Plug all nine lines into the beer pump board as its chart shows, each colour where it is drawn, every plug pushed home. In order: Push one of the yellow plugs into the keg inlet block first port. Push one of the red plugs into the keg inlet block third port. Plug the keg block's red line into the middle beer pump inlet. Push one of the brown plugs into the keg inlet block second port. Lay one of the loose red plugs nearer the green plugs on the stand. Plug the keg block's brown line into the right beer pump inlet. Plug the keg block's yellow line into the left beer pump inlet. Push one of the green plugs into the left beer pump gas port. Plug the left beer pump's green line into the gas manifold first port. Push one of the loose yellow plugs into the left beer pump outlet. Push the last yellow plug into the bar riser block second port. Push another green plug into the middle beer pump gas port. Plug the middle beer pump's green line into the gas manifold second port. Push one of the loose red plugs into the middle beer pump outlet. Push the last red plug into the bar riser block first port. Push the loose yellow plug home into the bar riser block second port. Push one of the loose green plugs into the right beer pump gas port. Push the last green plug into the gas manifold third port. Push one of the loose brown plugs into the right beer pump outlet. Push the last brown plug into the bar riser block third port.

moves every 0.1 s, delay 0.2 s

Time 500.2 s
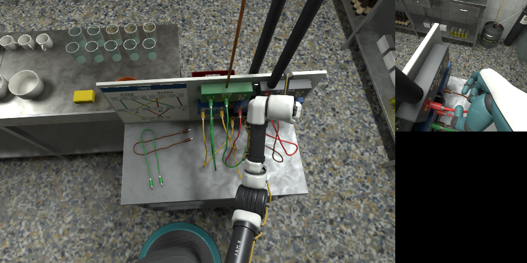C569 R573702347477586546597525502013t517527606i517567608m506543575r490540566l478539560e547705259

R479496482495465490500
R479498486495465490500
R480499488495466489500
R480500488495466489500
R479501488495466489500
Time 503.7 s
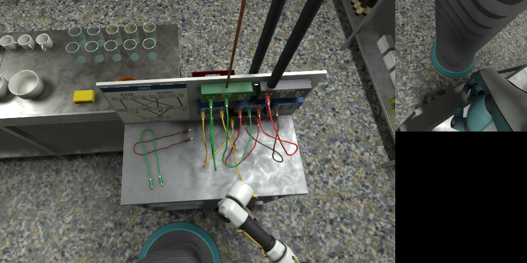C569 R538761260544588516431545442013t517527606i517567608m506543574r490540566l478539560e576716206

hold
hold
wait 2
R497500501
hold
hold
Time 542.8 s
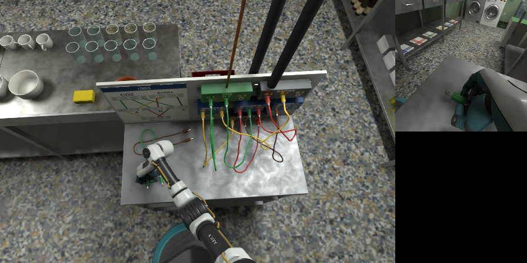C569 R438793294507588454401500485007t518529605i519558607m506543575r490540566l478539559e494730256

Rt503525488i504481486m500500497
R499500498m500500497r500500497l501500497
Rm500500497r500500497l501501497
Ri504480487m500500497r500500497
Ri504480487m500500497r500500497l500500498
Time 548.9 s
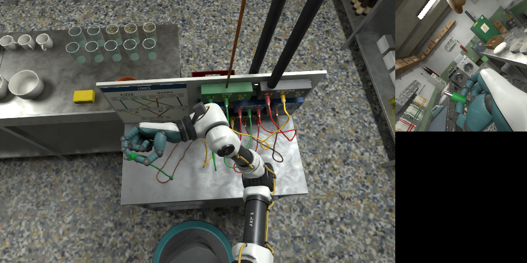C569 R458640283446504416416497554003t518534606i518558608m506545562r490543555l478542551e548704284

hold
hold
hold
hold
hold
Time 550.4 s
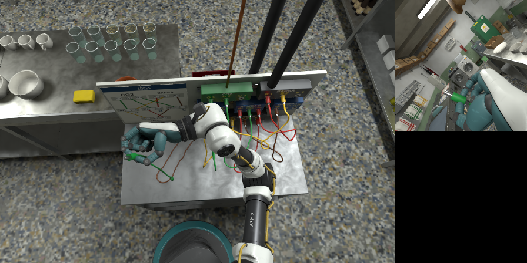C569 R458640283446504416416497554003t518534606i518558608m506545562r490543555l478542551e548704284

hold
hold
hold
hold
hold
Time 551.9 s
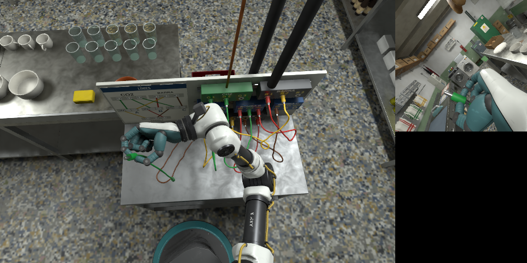C569 R458640283446504416416497554003t518534606i518558608m506545562r490543555l478542551e548704284

hold
hold
hold
hold
B499499498
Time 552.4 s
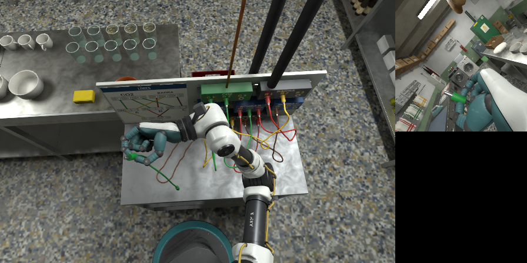C569 R458640283446504416416497554003t518534606i518558608m506545562r490543555l478542551e548704284

B497494491
B494486480
B491478468
B487472459
B485468452
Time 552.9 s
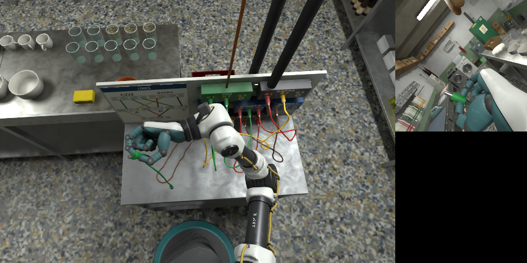C569 R465640285443504418418497557003t518534606i518558608m506545562r490543555l478542551e560703281

B483465447
B483464445
B483464446
B484467449
B486471456
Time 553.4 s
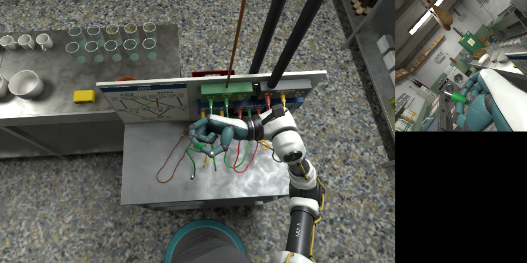C569 R509640290427504431431497573003t518534606i518558607m506545562r490543555l478542551e596704269

B489476465
Rt500509496i502489494 B492484476
R495499500 B496492487
hold
hold
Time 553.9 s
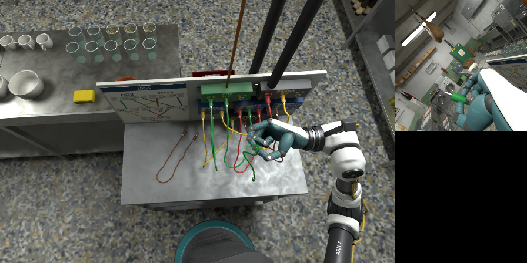C569 R533640289420503440440497580003t518534606i518558608m506545562r490543555l478542551e616704259

hold
hold
hold
hold
hold
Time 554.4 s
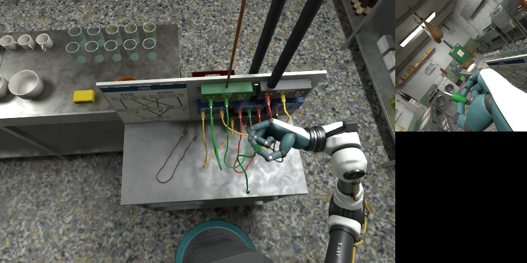C569 R532640289420504440440497580003t517534606i518558608m506545562r490543555l478542551e617704258

hold
hold
hold
hold
hold
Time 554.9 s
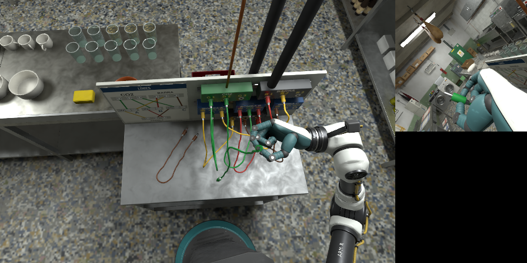C569 R532640289420504440440497580003t517534606i518558608m506545562r490543555l478542551e617704258

hold
hold
hold
hold
hold
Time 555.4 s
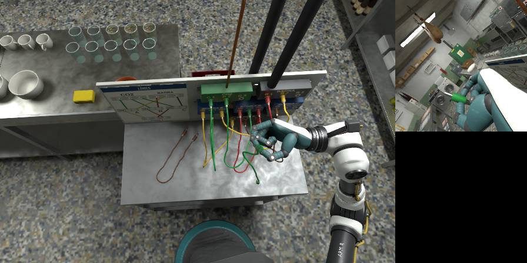C569 R532640289420504440440497580003t517534606i518558608m506545562r490543555l478542551e617704258

hold
hold
hold
hold
hold
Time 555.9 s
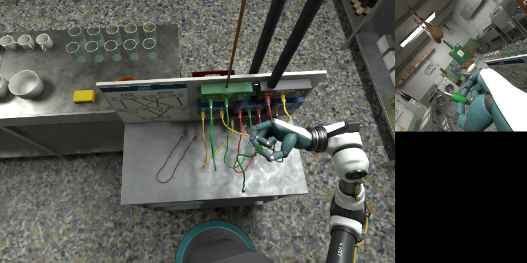C569 R532640289420504440440497580003t517534606i518558608m506545562r490543555l478542551e617704258

hold
hold
hold
hold
hold
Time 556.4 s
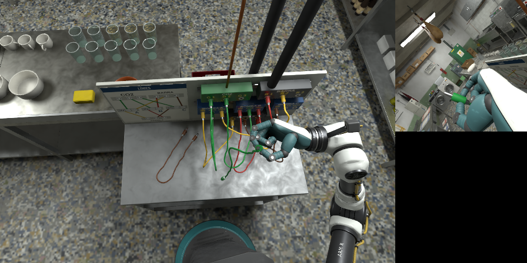C569 R532640289420504440440497580003t517534606i518558608m506545562r490543555l478542551e617704258

hold
hold
hold
hold
hold
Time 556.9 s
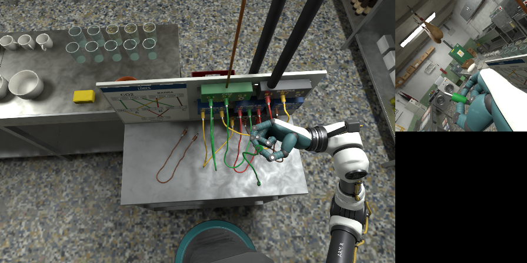C569 R532640289420504440440497580003t517534606i518558608m506545562r490543555l478542551e617704258

hold
hold
hold
hold
hold
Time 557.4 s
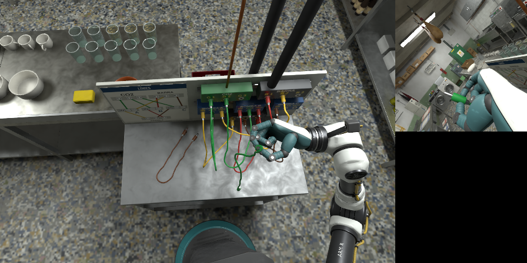C569 R532640289420504440440497580003t517534606i518558608m506545562r490543555l478542551e617704258

hold
hold
hold
hold
hold
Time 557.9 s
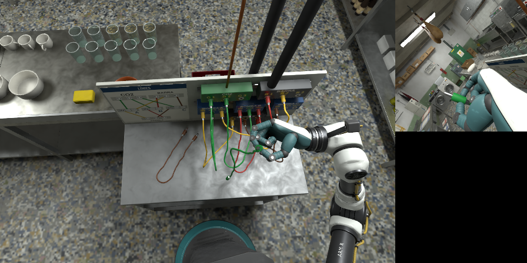C569 R532640289420504440440497580003t517534606i518558608m506545562r490543555l478542551e617704258

hold
hold
hold
hold
hold
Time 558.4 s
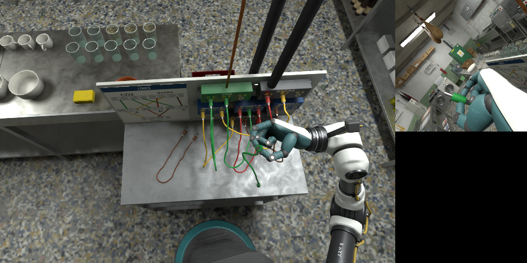C569 R532640289420504440440497580003t517534606i518558608m506545562r490543555l478542551e617704258

hold
hold
hold
hold
hold
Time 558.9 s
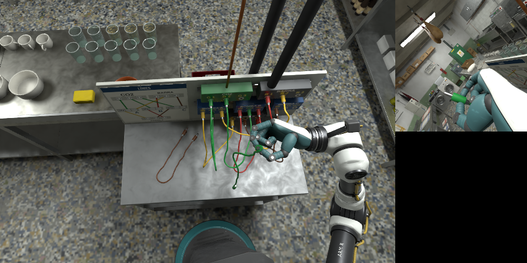C569 R532640289420504440440497580003t517534606i518558608m506545562r490543555l478542551e617704258

hold
hold
hold
hold
hold
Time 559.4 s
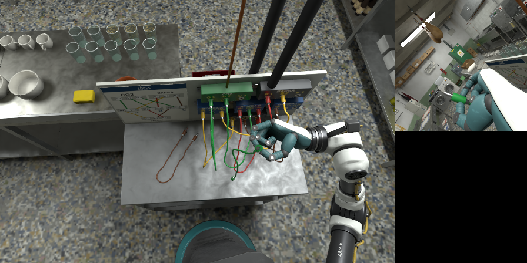C569 R532640289420504440440497580003t517534606i518558608m506545562r490543555l478542551e617704258

hold
hold
hold
hold
hold
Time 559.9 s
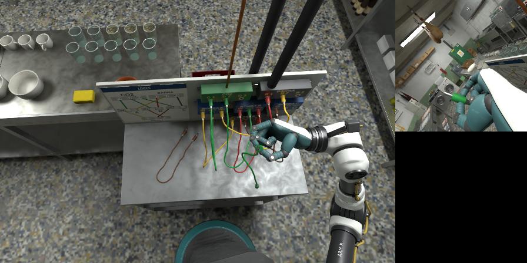C569 R532640289420504440440497580003t517534606i518558608m506545562r490543555l478542551e617704258

hold
hold
hold
hold
Rt502509495
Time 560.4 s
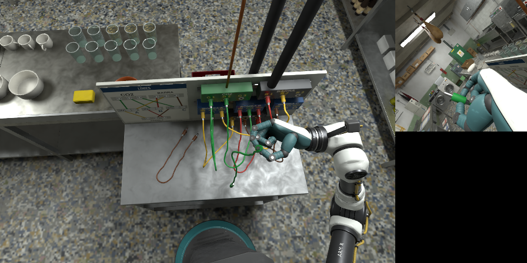C569 R532640289420504440440497580003t517534606i518558608m506545562r490543555l478542551e617704258

hold
hold
hold
hold
hold
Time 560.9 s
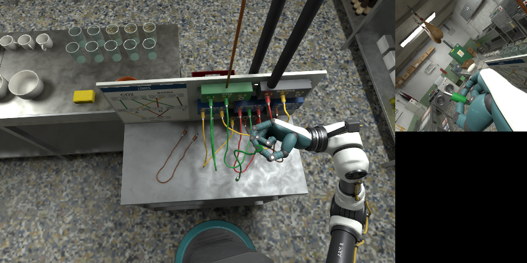C569 R532640289420504440440497580003t518534606i518558608m506545562r490543555l478542551e617704258

hold
hold
hold
hold
hold
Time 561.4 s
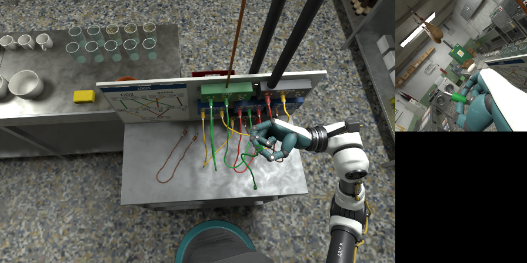C569 R532640289420504440440497580003t518534606i518558608m506545562r490543555l478542551e617704258

hold
hold
hold
hold
hold
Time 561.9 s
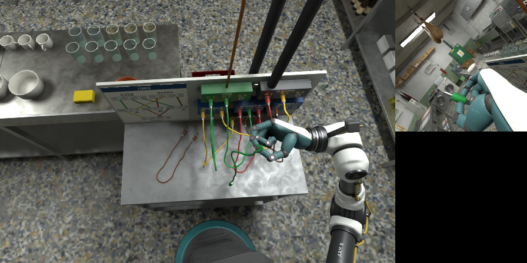C569 R532640289420504440440497580003t518534606i518558608m506545562r490543555l478542551e617704258

hold
hold
hold
hold
hold
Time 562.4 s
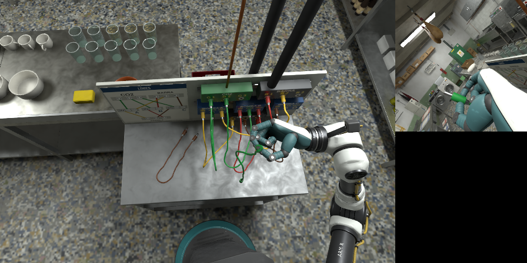C569 R532640289420504440440497580003t518534606i518558608m506545562r490543555l478542551e617704258

hold
hold
hold
hold
hold
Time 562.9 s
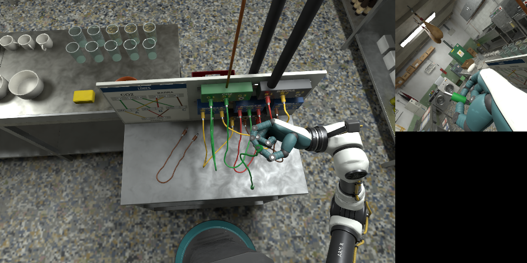C569 R532640289420504440440497580003t518534606i518558608m506545562r490543555l478542551e617704258

hold
hold
hold
hold
hold
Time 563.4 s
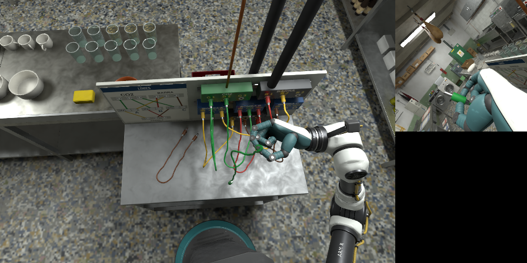C569 R532640289420504440440497580003t518534606i518558608m506545562r490543555l478542551e617704258

hold
hold
hold
hold
hold
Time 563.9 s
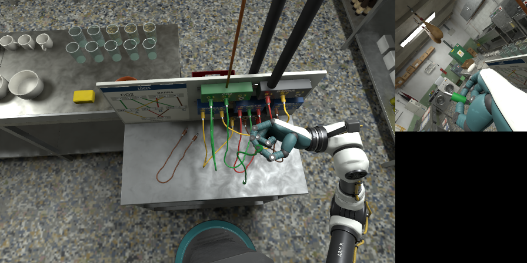C569 R532640289420504440440497580003t518534606i518558608m506545562r490543555l478542551e617704258

hold
hold
hold
hold
hold
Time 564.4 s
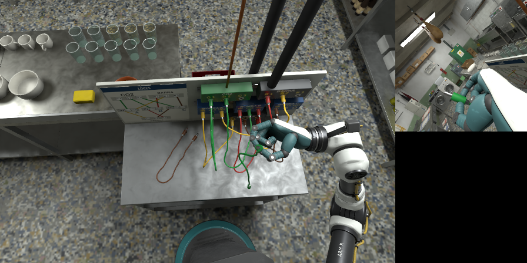C569 R532640289420504440440497580003t518534606i518558608m506545562r490543555l478542551e617704258

hold
hold
hold
hold
hold
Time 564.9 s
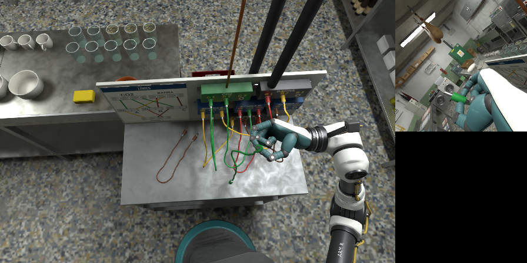C569 R532640289420504440440497580003t518534606i518558608m506545562r490543555l478542551e617704258

hold
hold
hold
hold
hold
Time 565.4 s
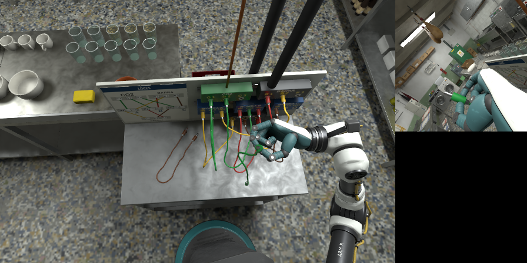C569 R532640289420504440440497580003t518534606i518558608m506545562r490543555l478542551e617704258

hold
hold
hold
hold
hold
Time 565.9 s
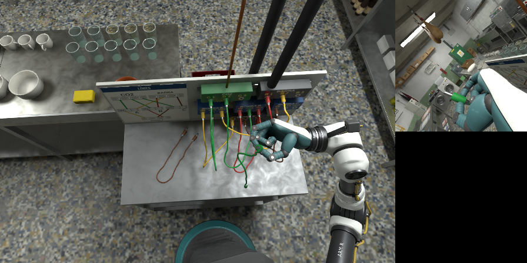C569 R532640289420504440440497580003t518534606i518558608m506545562r490543555l478542551e617704258

hold
hold
Rt500509496i502489493
hold
hold
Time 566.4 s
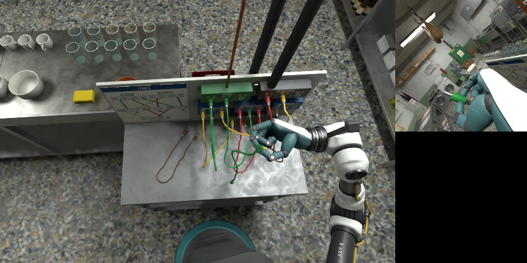C569 R532640289420504440440497580003t518534606i518558608m506545562r490543555l478542551e617704258

hold
hold
hold
hold
hold
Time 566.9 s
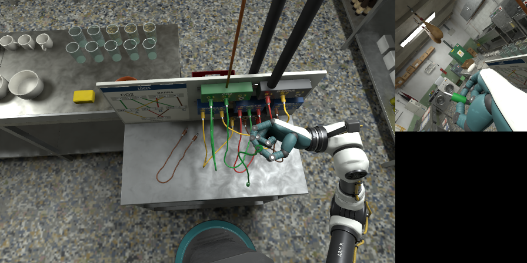C569 R532640289420504440440497580003t517534606i518558608m506545562r490543555l478542551e617704258

hold
hold
hold
hold
hold
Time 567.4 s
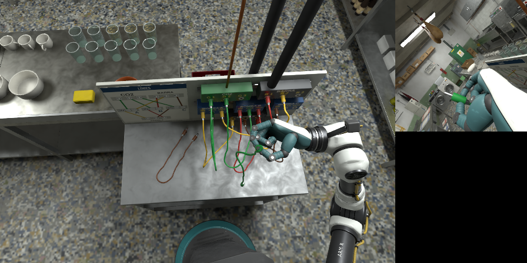C569 R532640289420504440440497580003t517534606i518558608m506545562r490543555l478542551e617704258

hold
hold
hold
hold
hold
